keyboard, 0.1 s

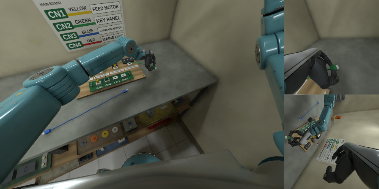R 133 78 503, -11 71 70, -99 0 -15, 16, tips 17 25 107, 17 68 108, 7 44 74. L 67 383 450, 43 89 -16, -36 1 -93, 7, tips 18 -31 107, 18 -61 108, 7 -44 63. Base. Camera 1250, 0 83 56, 100 0 0

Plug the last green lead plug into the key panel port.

R> x1 L> a3 r7 w2 i1 e3 j3 x7
